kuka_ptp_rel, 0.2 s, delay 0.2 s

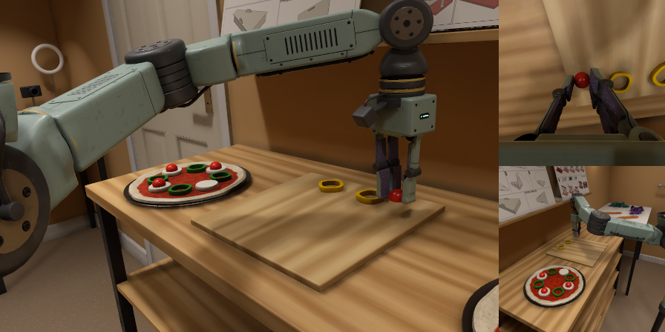R joints -53 102 85 88 79 96 139, 774 82 61, 0 1 -100, -9 100 1, 27. Torso joints 619. Base. Camera 344 -388 300, 35 89 -29, 92 -38 -8

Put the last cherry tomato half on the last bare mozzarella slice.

PTP_REL {A1 -5.35, A2 0.20, A3 -1.11, A4 3.39, A5 -0.62, A6 -0.03, A7 -1.71}
GRIP(25.3)
